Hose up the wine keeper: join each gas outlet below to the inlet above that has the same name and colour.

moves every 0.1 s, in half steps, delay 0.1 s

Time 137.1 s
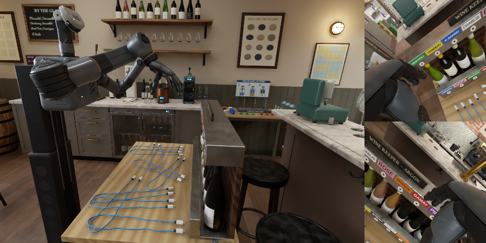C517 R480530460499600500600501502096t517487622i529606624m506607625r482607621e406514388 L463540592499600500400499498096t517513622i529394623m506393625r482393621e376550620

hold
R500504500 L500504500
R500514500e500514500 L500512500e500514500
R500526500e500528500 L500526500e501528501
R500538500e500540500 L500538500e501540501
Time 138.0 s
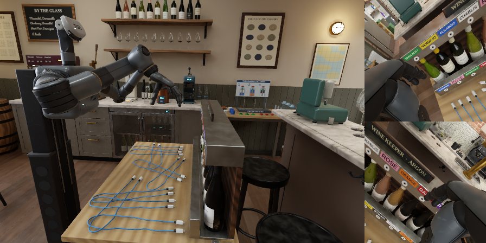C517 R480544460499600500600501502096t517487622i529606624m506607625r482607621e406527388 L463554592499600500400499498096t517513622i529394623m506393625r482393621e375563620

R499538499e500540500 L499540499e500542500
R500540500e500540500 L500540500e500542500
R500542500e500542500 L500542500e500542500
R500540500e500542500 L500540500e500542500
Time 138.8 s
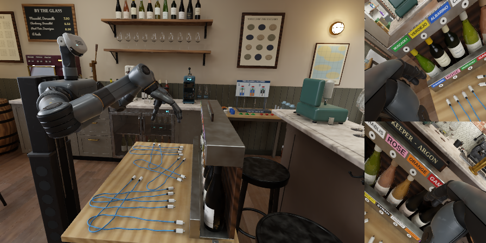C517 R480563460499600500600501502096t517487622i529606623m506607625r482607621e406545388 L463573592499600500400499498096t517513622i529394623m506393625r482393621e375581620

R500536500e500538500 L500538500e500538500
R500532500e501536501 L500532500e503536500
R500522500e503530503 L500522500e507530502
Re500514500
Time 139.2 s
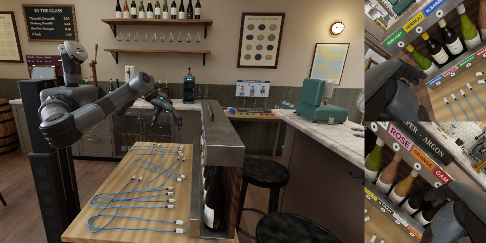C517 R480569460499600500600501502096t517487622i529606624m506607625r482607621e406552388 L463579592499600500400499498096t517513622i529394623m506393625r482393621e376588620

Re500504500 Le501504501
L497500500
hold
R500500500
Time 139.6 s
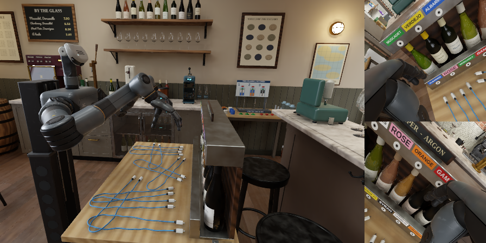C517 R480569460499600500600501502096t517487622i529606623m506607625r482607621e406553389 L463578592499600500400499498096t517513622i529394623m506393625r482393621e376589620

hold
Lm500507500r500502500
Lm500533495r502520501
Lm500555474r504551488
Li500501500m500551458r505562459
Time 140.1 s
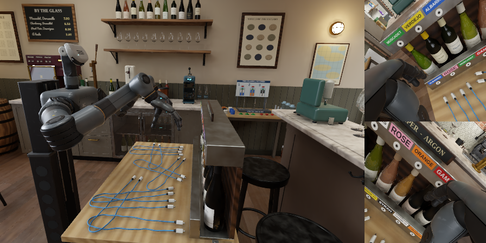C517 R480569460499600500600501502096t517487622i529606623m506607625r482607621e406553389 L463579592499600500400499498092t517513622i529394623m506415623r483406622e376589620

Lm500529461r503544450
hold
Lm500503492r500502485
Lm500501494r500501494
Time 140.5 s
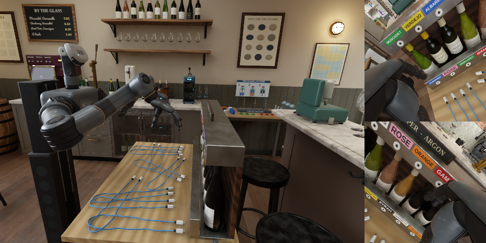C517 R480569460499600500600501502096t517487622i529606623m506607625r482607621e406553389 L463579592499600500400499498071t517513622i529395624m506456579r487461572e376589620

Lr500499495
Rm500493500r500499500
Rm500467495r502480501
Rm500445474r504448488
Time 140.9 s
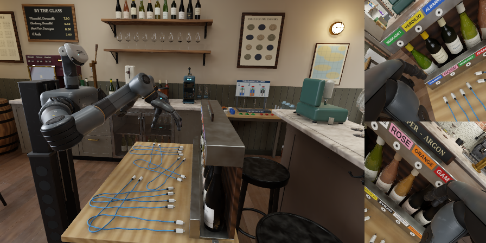C517 R480569460499600500600501502096t517487622i529606623m506596624r483602622e406553389 L463579592499600500400499498071t517513622i529395624m506457575r487460567e376589620

Ri500499500m500448458r505438458
Rm500471461r503457448
Rm500491478r501485460
Rm500497491
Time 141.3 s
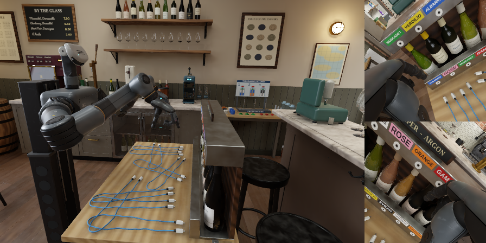C517 R480569460499600500600501502071t517487622i529605624m506545583r487540577e406553389 L463579592499600500400499498071t517513622i529395624m506457575r487460567e376589620

Rm500499494r500500495
Rm500500496r500500498
L503498500501500499500
L509492497503504494500
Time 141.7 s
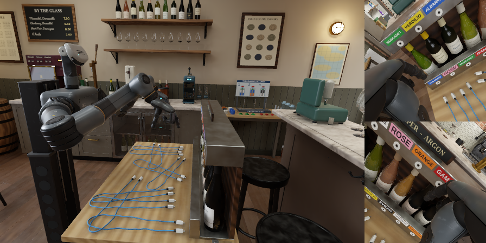C517 R480569460499600500600501502071t517487622i529605624m506544575r487540567e406553389 L463579592499600500400499498071t517513622i529395624m506457575r487460567e376589620

L516486494505506490500
L524478491508510485500
L534468487511514479500
L542456483514516474500e514482506
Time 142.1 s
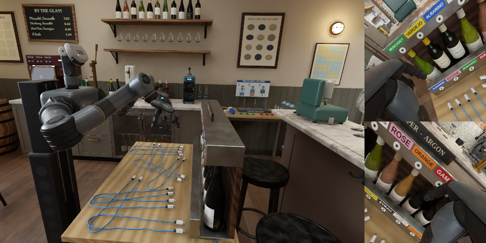C517 R480569460499600500600501502071t517487622i529605624m506544575r487540567e406553389 L467575591508600504400508504071t517513622i529395624m506457575r487460567e378587620

L546446479518520467500e514480506
L549436474523524463500e514482506
L551426469527526459500e518478505
L551414464530528453500e518474505
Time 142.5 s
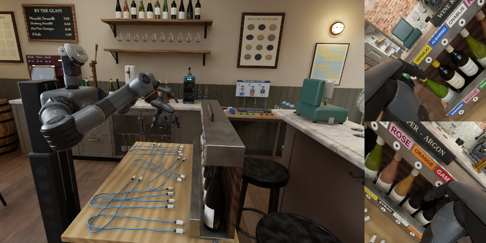C517 R480569460499600500600501502071t517487622i529605624m506544575r487540567e406553389 L479562587534593515407530523070t517513622i529395624m506457575r487460567e382582621

L547402456536530448500e518474505
L541400451542530445500e518470505
L536406442546532444500e514470506
L529420437549532444500e508472506
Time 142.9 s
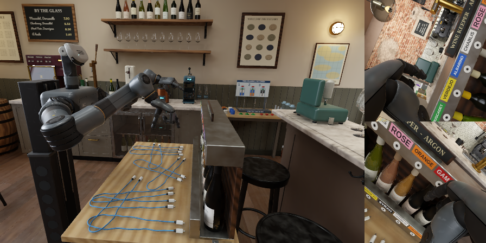C517 R480569460499600500600501502071t517487622i529605624m506544575r487540567e406553389 L491538575574561528436551558070t517513622i529395623m506457575r487460567e387574623

L522436439560530444500e501464510
L516452452580522448500e484446521
L511470471595514453500e472424526
L505486482605512457500e461414525
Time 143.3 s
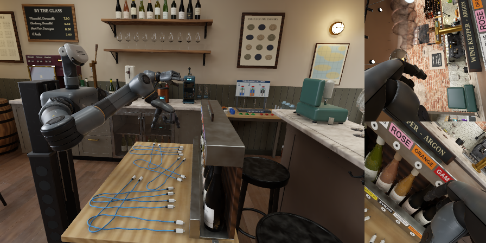C517 R480569460499600500600501502071t517487622i529605624m506544575r487540567e406553389 L496526566593517533463533587070t517513622i529395623m506457575r487460567e384562626

L501502486610514460500e451404521
L492508483619518461500e449400512
L480508472630526458500e449404504
L469512466639532456500
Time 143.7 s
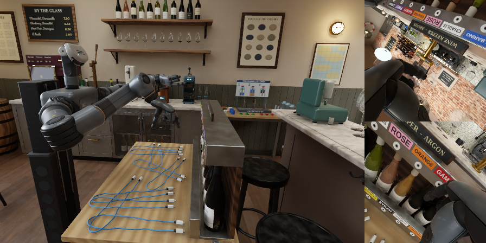C517 R480569460499600500600501502071t517487622i529605624m506544575r487540567e406553388 L494524560592460504475452584070t517513622i529395623m506457575r487460567e374542629

L460532477643538460500
L455558504641538470500
L449582542637536480500e434434479
L445598581633534494500e430442478
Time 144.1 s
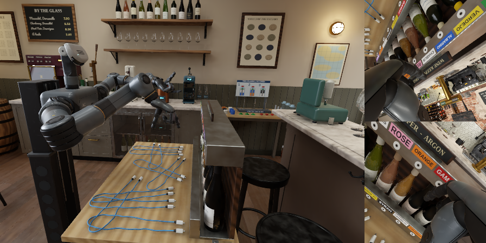C517 R480569460499600500600501502071t517487622i529605624m506544575r487540567e406553388 L485533556575466443472406519070t517513622i529395623m506457575r487460567e361525626

L435600618626532506500e429452473
L423592640617530517500e429462473
L424556612603536517500e450486484
L446508545582548509500e486510502
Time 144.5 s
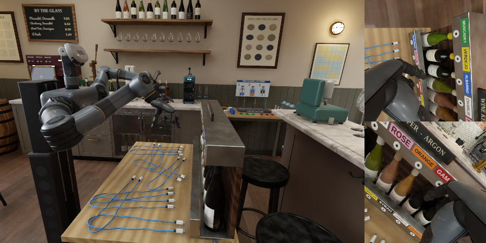C517 R480569460499600500600501502071t517487622i529605624m506544575r487540567e406553389 L469556580556534424471423444071t517513622i529395623m506457575r487460567e347517621

L471476489564556501500e518524516
L484462468555556498500e532524520
L485458473551550499500e536518516
L484458482550544498500e535514511
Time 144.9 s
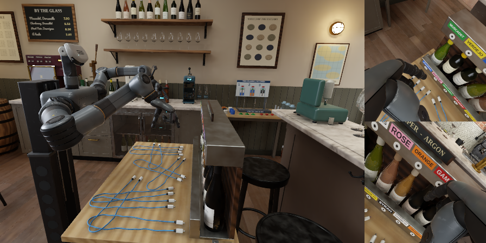C517 R480569460499600500600501502071t517487622i529605624m506544575r487540567e406553389 L461552580526569433444454431071t517513622i529395623m506457575r487460567e352522624

L483458488545540496500e532510508
L486460494541532497500e531506507
L487462498537526499500e528504504
L489466500533522500500
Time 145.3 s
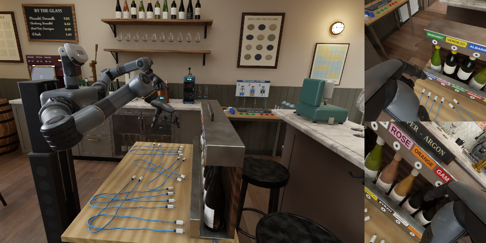C517 R480569460499600500600501502071t517487622i529605624m506544575r487540567e406553388 L458544579512588455425478438071t517513622i529395623m506457575r487460567e358523625

L492470500528518498500
L493472501523514498500
L491476503518510499500
L493484501514506501500
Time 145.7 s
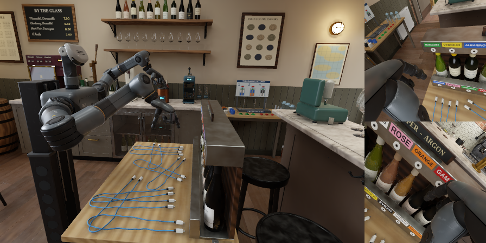C517 R480569460499600500600501502071t517487622i529605624m506544575r487540567e406553389 L455537580508596473417491445071t517513622i529395623m506457575r487460567e362523625

L497490500508504500500
hold
hold
hold
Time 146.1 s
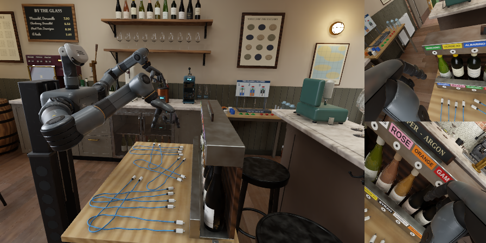C517 R480569460499600500600501502071t517487622i529605624m506544575r487540567e406553389 L455536580507597477416493446071t517513622i529395623m506457575r487460567e363523625

hold
R503496500500498497500
R508490503497492491500
R515482505498488486500
R521476508495484480500
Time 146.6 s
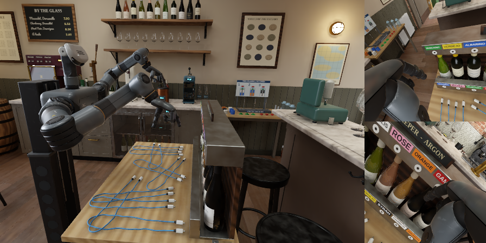C517 R482567460505600499600495507071t517487622i529605624m506544575r487540567e406553388 L455536580507597477416493446071t517513622i529395623m506457575r487460567e363523625

R525468509492478474500e493492495
R528460512490474468500e492486494
R531452512487470463500e489488494
R531444515482466457500e490492493
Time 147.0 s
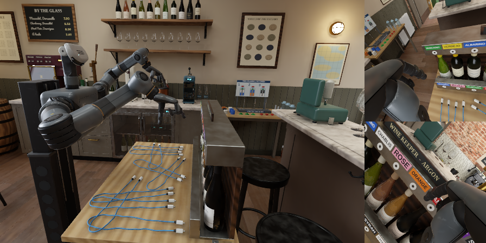C517 R489558462528596495593474527071t517487622i529605624m506544575r487540567e405551387 L455536580507597476416493446071t517513622i529395623m506457575r487460567e363523625

R529438519478462452500e489490494
R525436524472460449500e488488492
R520436528467460446500e486482491
R513440532462458445500e485480492
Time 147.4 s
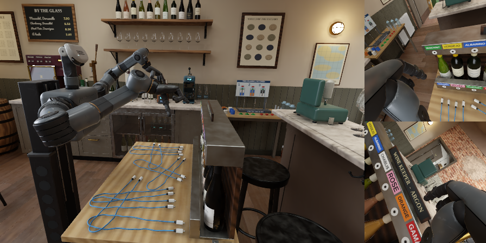C517 R496544467564576489566453559071t517487622i529605624m506544575r487540567e403548386 L455536580507597477416493446071t517513622i529395623m506457575r487460567e363523625

R506446533460456445500e481484488
R499456537455454443500e481482491
R490468539453454443500e478476491
R481482542448452444500e476478489
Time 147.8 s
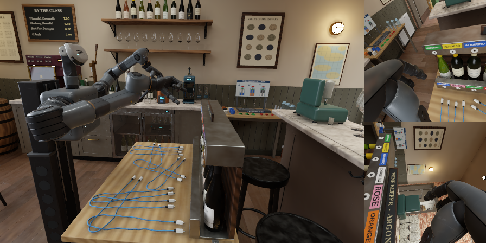C517 R497532475592539496521460589071t517487622i529605624m506544575r487540567e398543384 L455536580507597477416493446071t517513622i529395623m506457575r487460567e363523625

R473492541445450444500e476476492
R462502538443450444500
R454512532438448442500
R445520526436446440500
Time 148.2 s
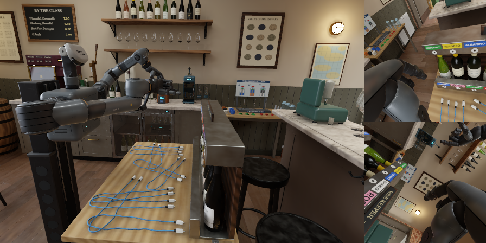C517 R490531485597501524476505597071t517487622i529605624m506544575r487540567e393538382 L455536580507597476416493446071t517513622i529395623m506457575r487460567e363523625

R438528519433444437500
R433536510429442432500
R431540496425438428500
R431542482419436422500
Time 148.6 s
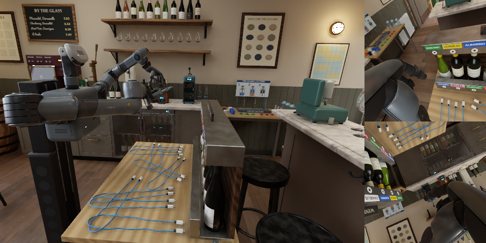C517 R474537489571481568460568561071t517487622i529605624m506544575r487540567e386533381 L455536580507597476416493446071t517513622i529395623m506457575r487460567e363523625

R436540466417434416500e468474497
R445534453415432415500e470472500
R461526441418434418500 L499500501
R476518433421438423500
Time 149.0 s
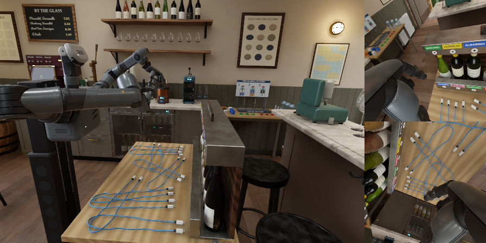C517 R459547478517511598511599487071t517487622i529605623m506544575r487540567e379528381 L455536580507597476416493446071t517513622i529395623m506457575r487460567e363523625

R487506425425444431500
R497496421426450438500
R502486419428456446500
R504480419434460455500
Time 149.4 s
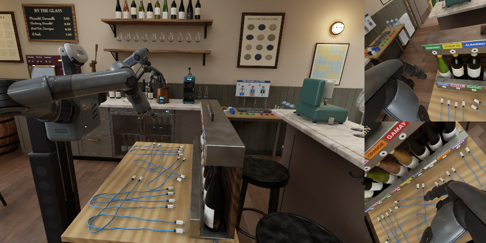C517 R458548463499554584556570456071t517487622i529605623m506544575r487540567e374525381 L455536580507597477416493446071t517513622i529395623m506457575r487460567e363523625

R507474420439466461500
R507468422442472467500
R506464427446478474500
R504466434453482481500
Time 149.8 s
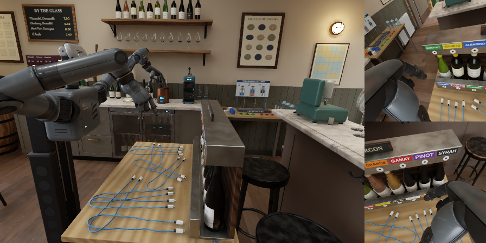C517 R459543444500585553579532448071t517487622i529605624m506544575r487540567e370524381 L455536580507597476416493446071t517513622i529395623m506457575r487460567e363523625

R502468441461486484500
R502472449467490487500
R500476459473492492500
R498480469479494495500
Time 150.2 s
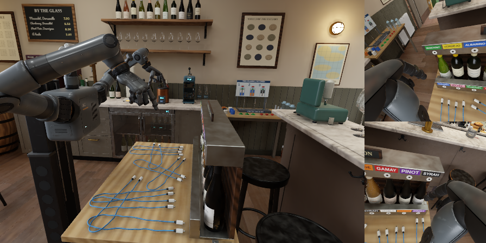C517 R459538432505595530586511450071t517487622i529605623m506544575r487540567e368523381 L455536580507597476416493446071t517513622i529395623m506457575r487460567e363523625

R498486480486498497500
R499494490493500498500
R500498497
hold
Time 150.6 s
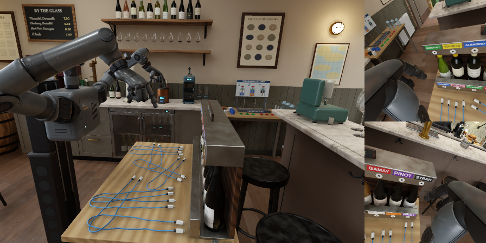C517 R459536429506597523587507450071t517487622i529605623m506544575r487540567e368523381 L455536580507597476416493446071t517513622i529395623m506457575r487460567e363523625

hold
hold
B502500506
B506500517
B511500533
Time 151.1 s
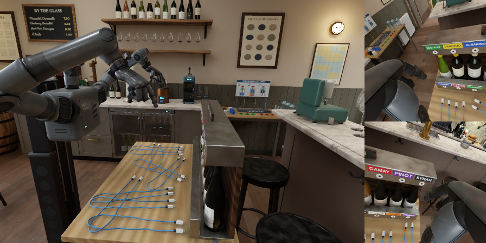C517 R461536431506597524587507452071t517487622i529605624m506544575r487540567e371523381 L454536582508597477417493445071t517513622i529395623m506457575r487460567e361523626

R505502506 L504502504 B515501547
B519501559
R505500506499498501500 L501502507 B522501566
B524502571
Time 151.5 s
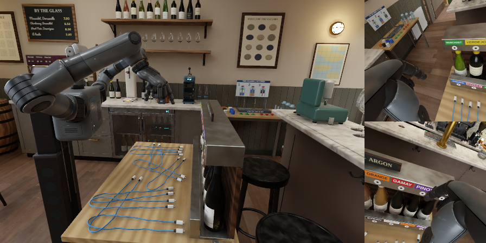C517 R482536457500597524595507470071t517487622i529605623m506544575r487540567e399523389 L446536604512597479429493430071t517513622i529395623m506457575r487460567e349523628

B524502575
R499500501 B524502574
B523502568
B521501561
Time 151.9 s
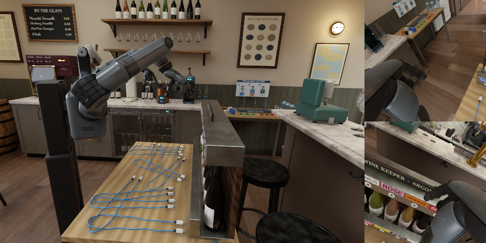C517 R497536486496597524599507489071t517487622i529605623m506544575r487540567e433523406 L434536624516597481444493417071t517513622i529395623m506457575r487460567e331523628

B518501552
R497498494 B514501542
L499498496 B510501530
L499498496 B505501515
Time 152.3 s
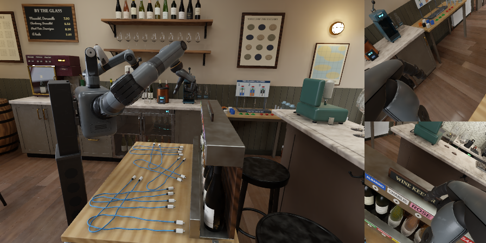C517 R505536508493597523600507503071t517487622i529605624m506544575r487540567e452523420 L423536636518597483455493411071t517513622i529395623m506457575r487460567e320523626

R497500494 L502498496 B501500499
B500500485
B500500472
B500500460
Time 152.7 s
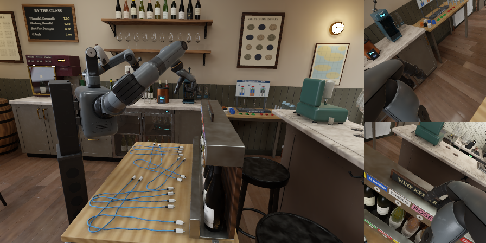C517 R504536501494597523600507498071t517487622i529605623m506544575r487540567e449523417 L429536632517597483451493413071t517513622i529395623m506457575r487460567e325523628

R503500497501502499500 L504500499 B500500449
L503500497 B500500440
B500500432
B500500427
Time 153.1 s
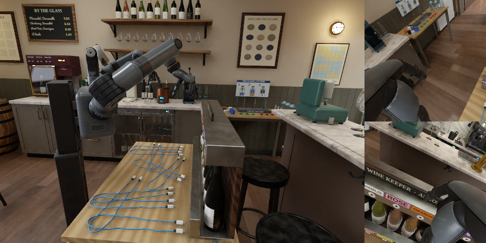C517 R501536479498597524598506481071t517487622i529605624m506544575r487540567e430523404 L448536621514597480438493422071t517513622i529395623m506457575r487460567e346523633

R499500499 B500500424
R499500499 L501500499 B500500424
B500500425
B500500428
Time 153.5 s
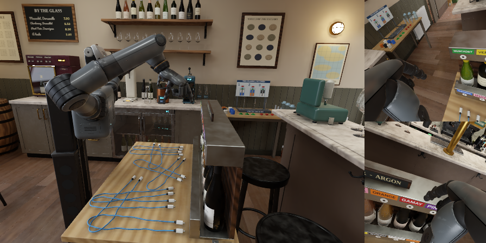C517 R490536449504597524591506460071t517487622i529605623m506544575r487540567e404523392 L471536599509597477422493438071t517513622i529395623m506457575r487460567e375523635

B500500435
B500500444
L497500503 B500500455
R501500504 B500500467
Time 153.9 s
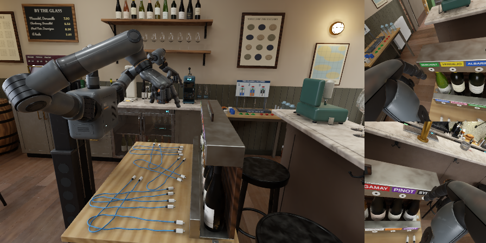C517 R478536428508597523583506444071t517487622i529605623m506544575r487540567e383523387 L485536579505597476412493452071t517513622i529395623m506457575r487460567e396523631

B500500479
hold
R503500503 L498500504
hold
